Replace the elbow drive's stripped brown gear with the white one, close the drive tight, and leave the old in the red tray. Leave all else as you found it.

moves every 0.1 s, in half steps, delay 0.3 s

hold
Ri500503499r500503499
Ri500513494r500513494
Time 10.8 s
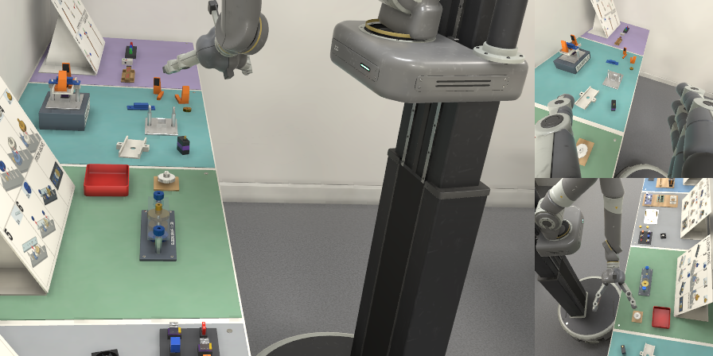C525 R475611638473550583592488537152t500408676i530590678m500590678r470590678e497481556

Ri500520490r500520490
Ri500528482r500528482
Ri500522485r500522485
Ri500515489r500515489
Ri500508494r500508494
hold
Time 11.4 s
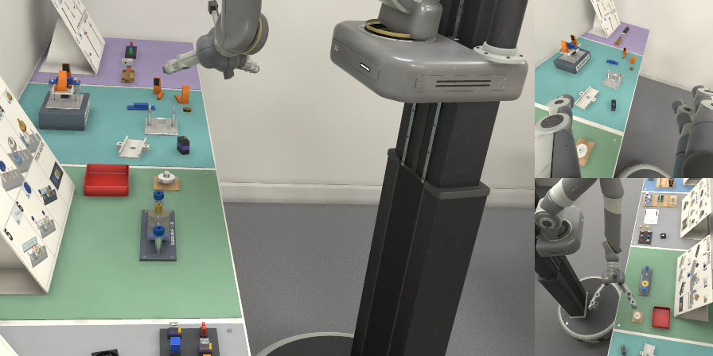C525 R475611638473550583592488537152t500407676i530613666m500590678r470613666e497481556

Rt500501500m500499500
R494502492t500509500m500491500
R485508478t500512500m500488500
R477514457498498500500t500511500m500489500
R466518439496496502500t500509499m500490499
R462524421496496502500t500508499m500489499
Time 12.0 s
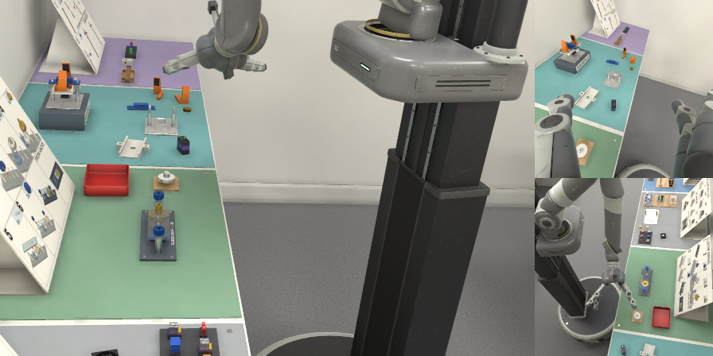C525 R475611637473550582592488537152t500410676i530624658m500588679r470623658e497481556

R461528409496498502500t500507500m500489500
R465530401496496502500t500507500m500488500
R469530397t500507500m500488500e501520462
R477530397496496502500t500507500m500488500
R483530396496496502500t500508500m500488500
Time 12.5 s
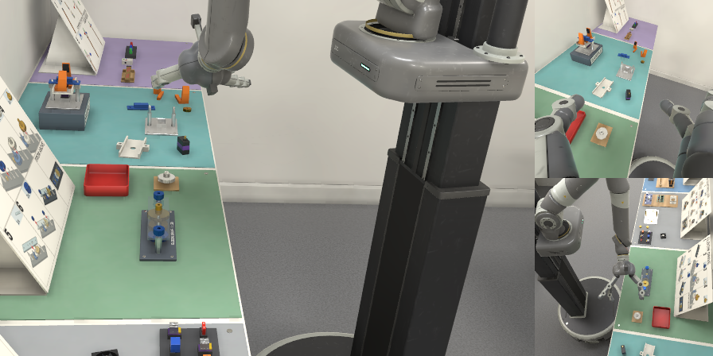C525 R466617618470552580591490540121t500425676i530623658m500569678r470623658e497484547

R491532394496496502500t500508499m500488500
R497532394496496502500t500509500m500488500
R503532394496496502500t500510500m500488500
R509532394496496500500t500510500m500488500e507528458
R515532396496496500500t500510500m500488500e507530460
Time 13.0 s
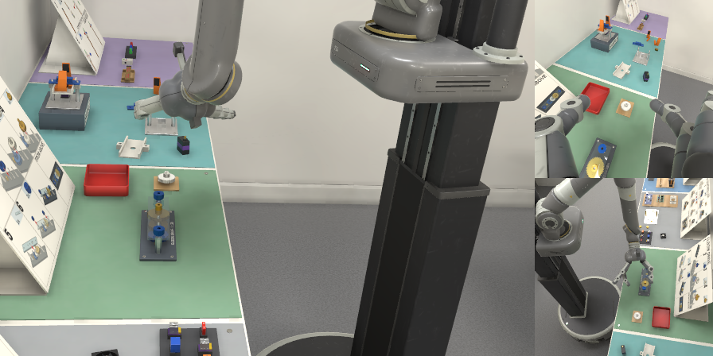C525 R461626589467554578590493543094t500434676i530623658m500551678r470623658e498491535

R521534397496496502500t500509500m500488500e513532456
R527534399496496502500t500511500m500495500e517536452
R533534401496496502500t500512500m500495500e521536451
R539534403496496502500t500512500m500496500e523536451
R543534405496496502500t500512500e525538453
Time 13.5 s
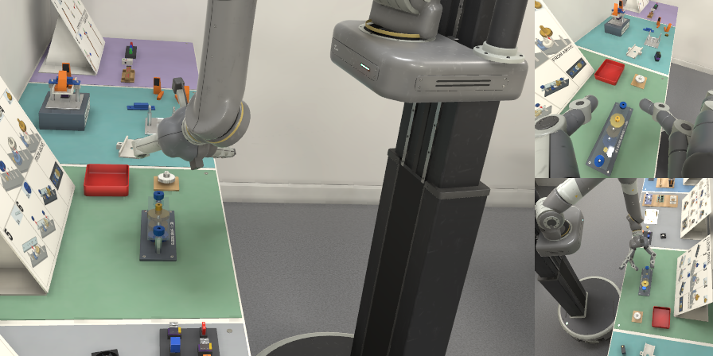C525 R464635559463556575588496547063t500447676i530623658m500534678r470623658e501499522

R544530415t500512500m500498500e525534457
R540526429498496500500t500504499i500501499m500493498r500501499e525530463
R533520447t500515496i500498501m500477492r500498501e519522473
R523514465498498502500t500503499i500501499m500497499r500501499
R513508480t500514496i500499500m500486495r500499500
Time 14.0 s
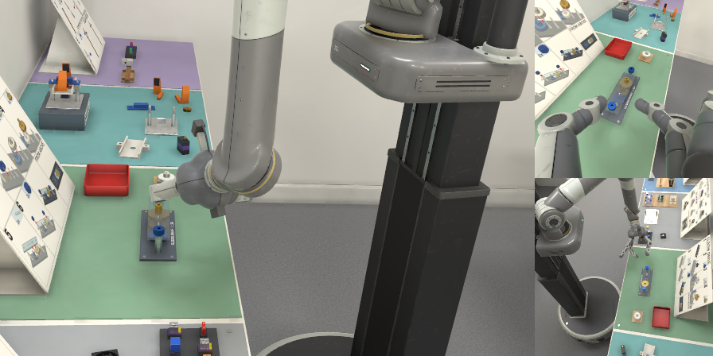C525 R475644532460557572587499549041t500463676i530623658m500528678r470623658e508510509

Rt500499502i500505496m500514505r500505496
hold
Ri500503497m500513504r500503497
Ri500505496r500505496
R496500502494506504500t500499500
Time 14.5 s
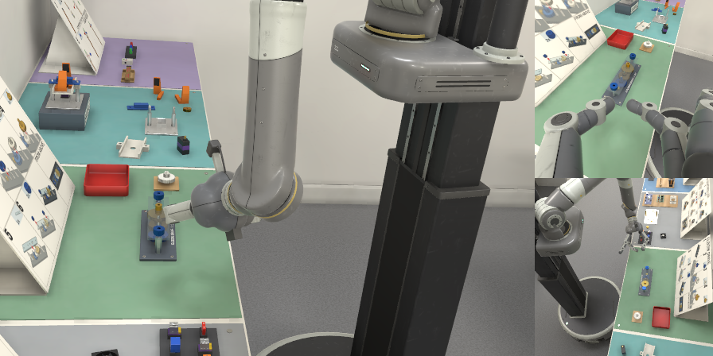C525 R481647523458557571586500551016t500475674i530619662m500514674r470619662e512514504

R490500504484514512500
R482500507475526525500
R476500509465538537500
R474502511457548543500
R472502513451556545500
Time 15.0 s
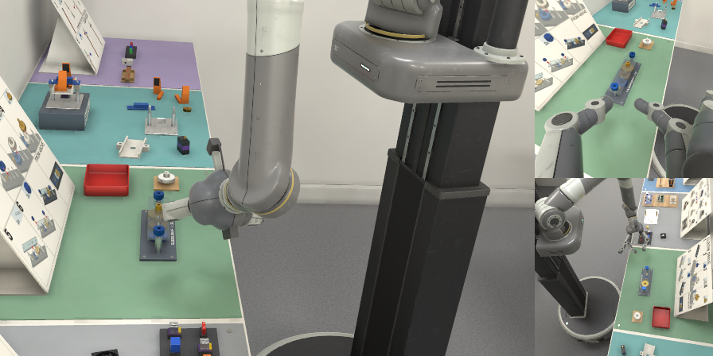C525 R480647524459559570588507546033t500471676i530623659m500527678r470623659e511512505

R472502513451560545500e467472547
R472502513451564545500e469474549
R474504513453566543500e473476547
R476502511453568541500
R478502513455570539500
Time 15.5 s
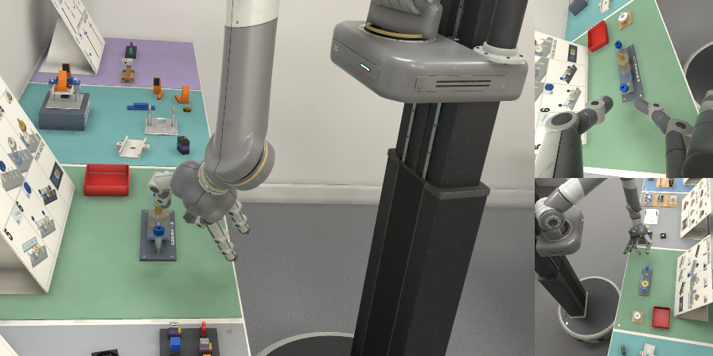C525 R473648526464570561585552490033t500470676i530623658m500527678r470623658e504506515

R480502515457574537500
R482502515457576533500
R482502513457578533500e477480553
R484504514459582531500e483482544
R486506516459590529500e506478514
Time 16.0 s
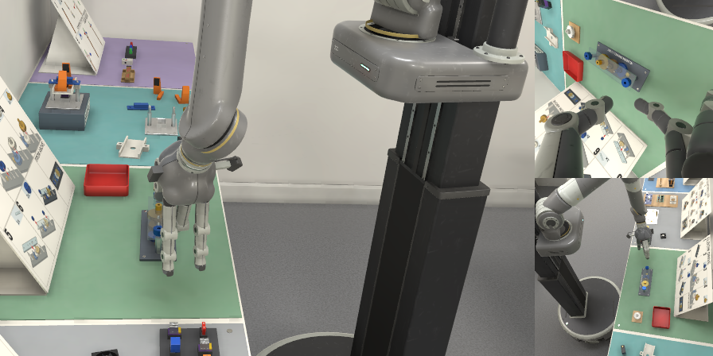C525 R466650529471582549529557423033t500470676i530623658m500527678r470623658e498500527

R486504516459594527500e510476510
R490504514461596525500
R493506518463600521500
R493506520462602517500
R496508516464604513500
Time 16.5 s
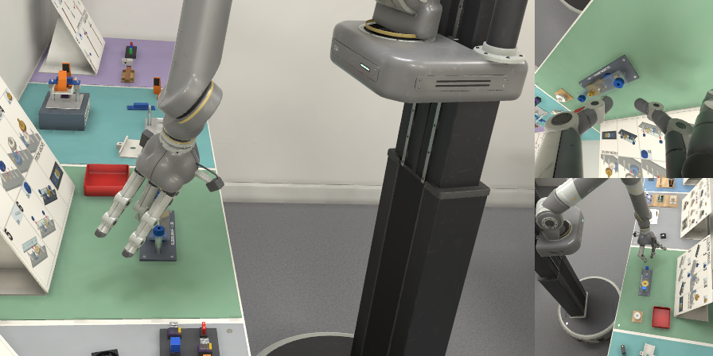C525 R462651533480592534444518419034t500470676i530623658m500527678r470623658e496494534

R500510516468606509500
R503512518472604505500
R503512518474602503500e476504563
R504514516478590499500e476508563
R506516514482574497500e479512551
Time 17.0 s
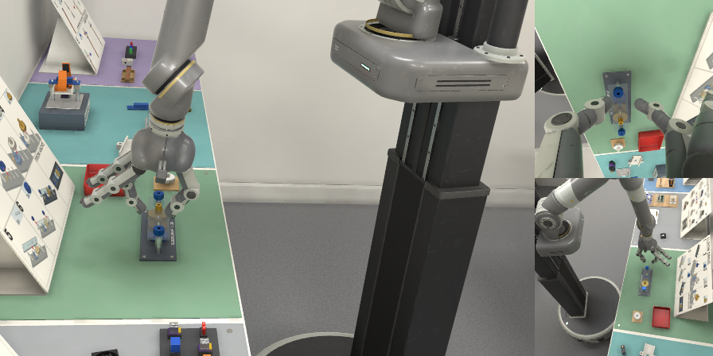C525 R461653537491598517401490505034t500470676i530623658m500527678r470623658e492492545

R504516510488554496500
R504516506492534496500
R502510504496518498500
hold
hold
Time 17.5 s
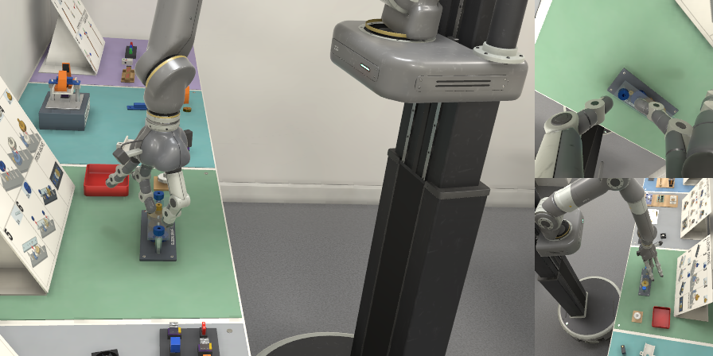C525 R462657541499600502434498575034t500470676i530623658m500527678r470623658e487494558

R498508502t500502500m500498500r500501499
R496516502i500501499m500496499
R498522502t500503500m500497500
R498522500t500503499m500496499
R500520500t500506498i500499501m500491497r500499501
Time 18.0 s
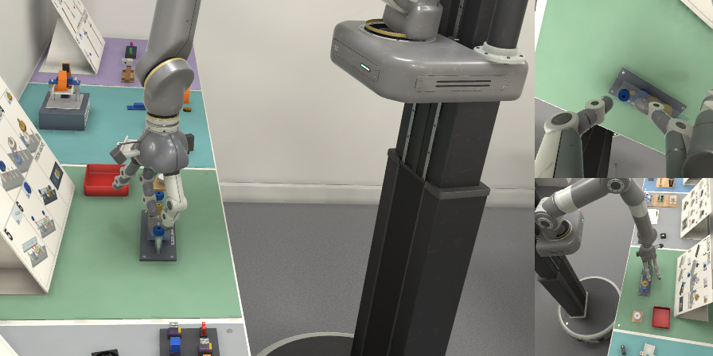C525 R462660541500600501441500580032t500471676i530623658m500526678r470623659e485497560

R500516500t500504500i500502498m500496500r500502498
R500508500498498500500m500497501
Rt500497501m500499502
R500500500500498502500m500497501
R500500500500496502500m500495500
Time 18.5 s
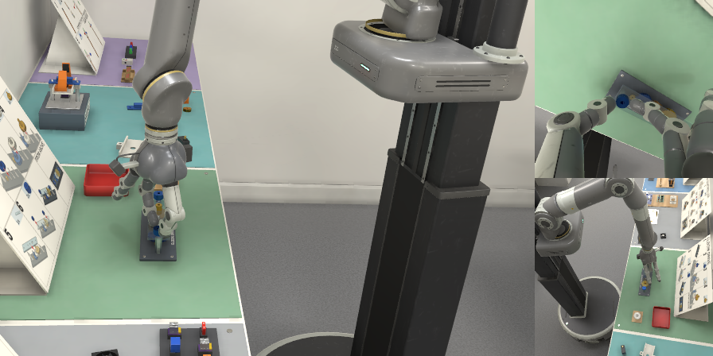C525 R462665542500600501441500580020t500476675i530622660m500519676r470622660e483501558

Rm500495500
R500500500500494500500t500504499i500502498m500494498r500502498
R500500500500476498500t500509498i500499501m500488495r500499501
R500500498500452498500t500512496i500495504m500483492r500495504
R500500498500422500500i500492506r500492506
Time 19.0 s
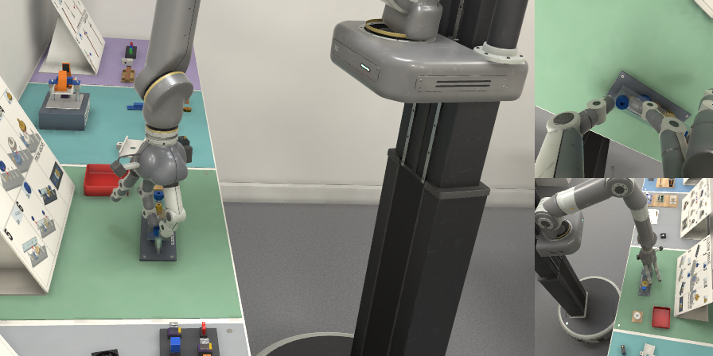C525 R462665541500600500438500579021t500473676i530622660m500518679r470622660e483501558

R500500498500402500500t500511497i500491507m500482493r500491507
R500498498500394500500t500510497i500492506r500492506e491506536
R502498498500392500500i500492505r500492505
R502500498500392500500i500496503m500482492r500496503
R502500498500392500500i500497502r500498501e493512540
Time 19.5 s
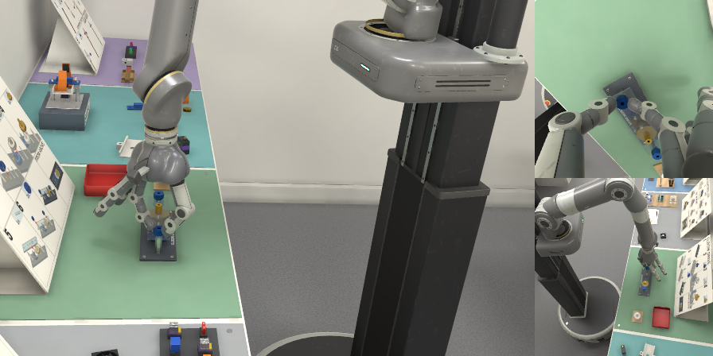C525 R462665541500600500402500522016t500477675i530613666m500516678r470613667e481502565

R502500498500394500500i500496502r500497502
R502500500500396500500i500499501r500499500
R502500500500398500500i500499500e493512538
R502500500500402500500i500498501
R502500502500404500500i500498501
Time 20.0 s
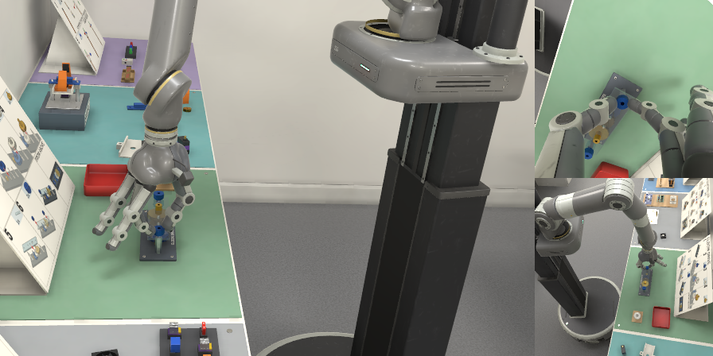C525 R462665541500600500425500433016t500477675i530606671m500516678r470605672e480504573

R502500502500404500500i500496502
R502500502500406500500e499508520
R502500502500406500500
R502500502500406500500i500497501
R500500502500406500500
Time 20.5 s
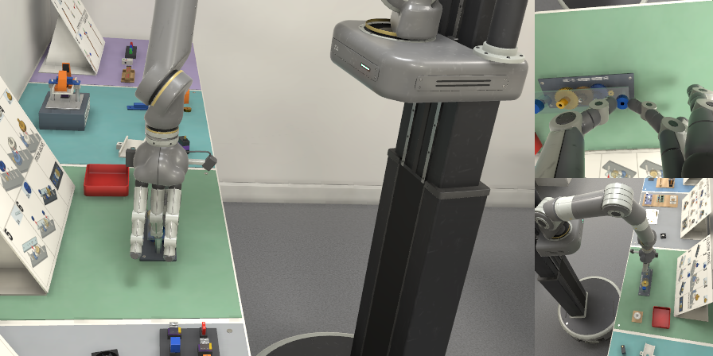C525 R462665540500600500513500401016t500477675i530604673m500516678r470602674e478507580

R500500502500406500500i500497501e498506514
R500500502500406500500i500496502
R500500502500406500500
R500500502500406500500
R498500502500406500500e500502510
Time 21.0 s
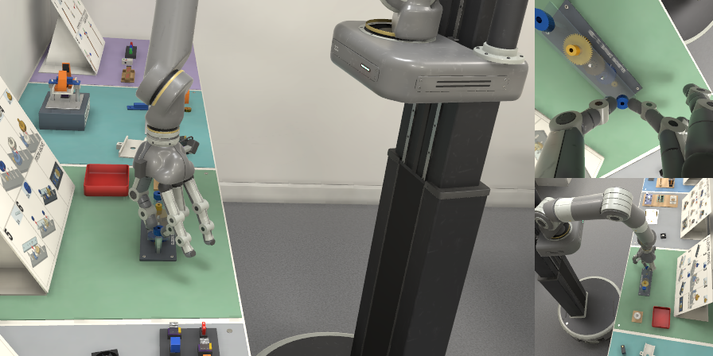C525 R463665541500600500587500450016t500477675i530599675m500516678r470602674e478508584

R498500502500406500500
R498500502500406500500
R498500502500408500500t500508497i500499500m500486494r500506497e498506510
R498500500500422500500t500503499m500494498r500502499
R498500500500440500500t500499500i500501500m500501500r500499500
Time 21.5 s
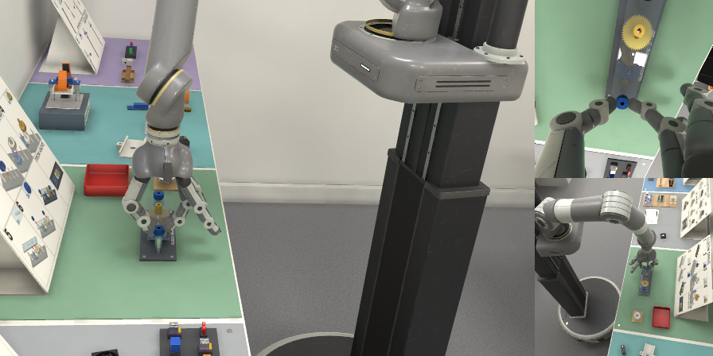C525 R463665541500600500588500547016t500477675i530595676m500516678r470602674e478509586

R498500500500466500500t500498500i500501500m500502500r500497502
Rt500497500m500503500
Rt500496500m500503500r500497502
Ri500505497m500505500r500504498
R502500500500502500500t500499500i500513493m500505500r500510493
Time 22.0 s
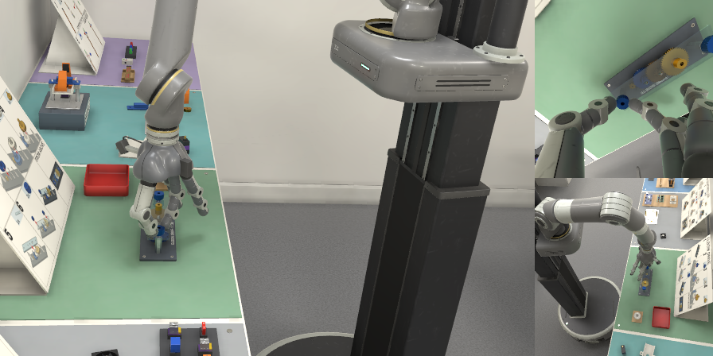C525 R463665541500600500550500587019t500476675i530596676m500518678r470602674e478509587

R500498500500522500500i500517490r500512492
R500496498500546500500i500516490r500516488
R500496498500568500500t500501501i500515489r500513491e502496500
R500498500500584500500i500512490
R500500500500592500500i500509493
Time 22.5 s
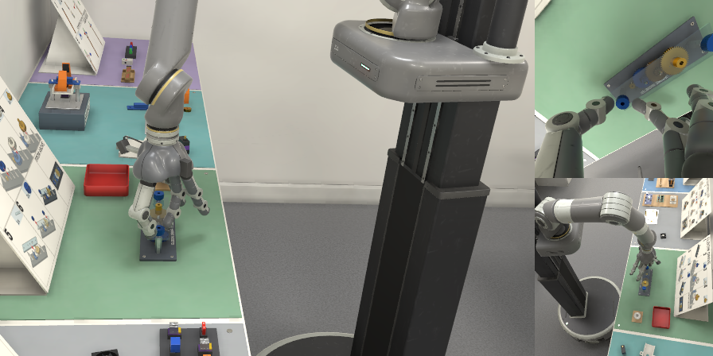C525 R462665541500600500560500580028t500473675i530609669m500524678r470608670e478509586

R502500500500592500500i500505496r500507493e504476446
R502500498500592500500r500507494e510466416
R498498496500596500500
R498500500500600500500i500501499
R500500504500604500500
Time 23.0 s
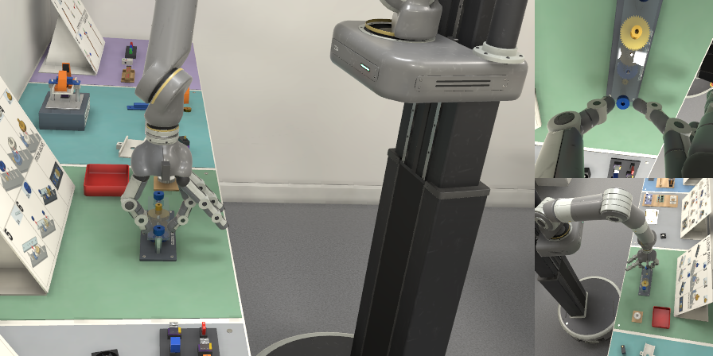C525 R463665541500600500600500509028t500473676i530624658m500524678r470620661e479504576

R502500500502608500500
R500498498502610500500
R498498500500610500500
R500500502500610500500
R500502502500610500500
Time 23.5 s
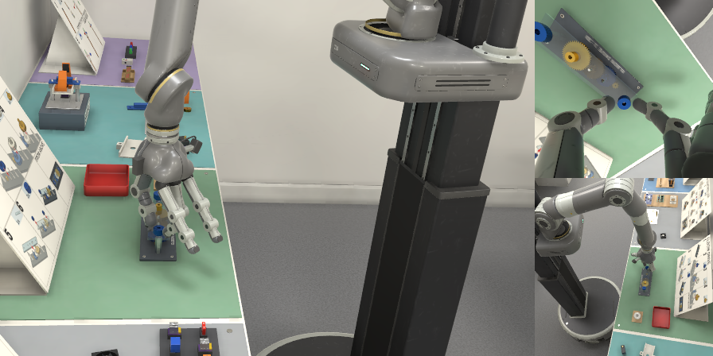C525 R463665541500600500560500420028t500474676i530625657m500525678r470625657e481501565

R500500498500610500500
R500500500500610500500
R500500502500610500500
R500500500500610500500
R500500500500608500500
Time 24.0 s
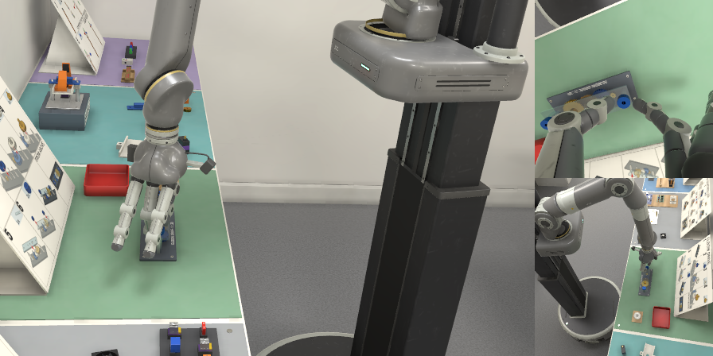C525 R462665541500600500467500406028t500474676i530625657m500525678r470625657e483500558

R500502500500608500500t500501500m500499500
R500504500500610500500m500498500
R500504500500606500500t500504500m500496500
R500502500500588500500t500506500m500494500
R500500502500564500500m500494500
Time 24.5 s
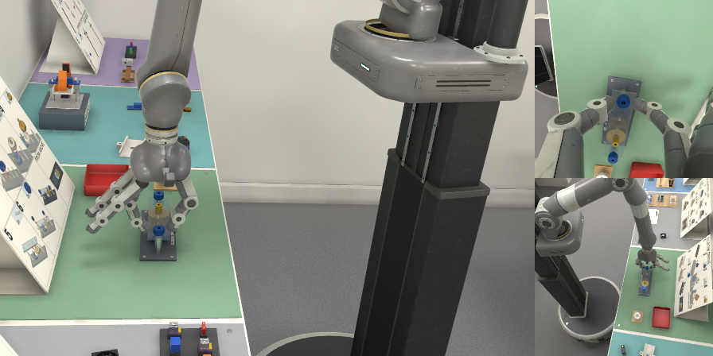C525 R462665541500600500400500496027t500474676i530625657m500524678r470625657e486500549

R498500502500532500500t500501500m500494500
R498500500500502502500t500502499m500498499
R498500500500474502500t500506498i500498502m500493497r500498501
R498500500500452500500t500512496i500493506m500488495r500495505
R498500500500424500500t500514495m500483493r500492506
